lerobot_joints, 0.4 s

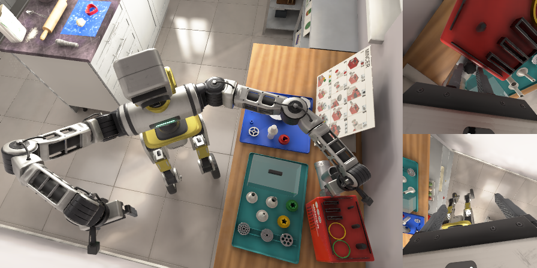R joints 149 42 -125 94 -49 97 -138, 404 -230 1259, 0 0 -100, 0 -100 0, 110. L joints 96 54 -104 41 -81 85 -8, 520 539 1018, 2 1 -100, 8 -100 -1, 31. Torso joints 474. Base. Camera 601 63 2076, -42 5 -90, 31 95 -9
{"right_j1.pos": 148.6, "right_j2.pos": 41.6, "right_j3.pos": -125.0, "right_j4.pos": 94.1, "right_j5.pos": -49.2, "right_j6.pos": 96.8, "right_j7.pos": -138.5, "right_grip.pos": 100, "left_j1.pos": 95.8, "left_j2.pos": 53.9, "left_j3.pos": -104.4, "left_j4.pos": 41.4, "left_j5.pos": -80.8, "left_j6.pos": 85.1, "left_j7.pos": -8.4, "left_grip.pos": 28, "t1.pos": 474.0, "forward.pos": 0.0, "left.pos": 0.0, "turn_left.pos": 0.0}

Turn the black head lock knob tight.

{"right_j1.pos": 148.5, "right_j2.pos": 41.5, "right_j3.pos": -125.0, "right_j4.pos": 94.0, "right_j5.pos": -49.2, "right_j6.pos": 96.8, "right_j7.pos": -138.5, "right_grip.pos": 100, "left_j1.pos": 95.3, "left_j2.pos": 53.4, "left_j3.pos": -103.8, "left_j4.pos": 40.5, "left_j5.pos": -81.2, "left_j6.pos": 85.3, "left_j7.pos": -3.3, "left_grip.pos": 0, "t1.pos": 474.0, "forward.pos": -0.2, "left.pos": 0.1, "turn_left.pos": 0.0}
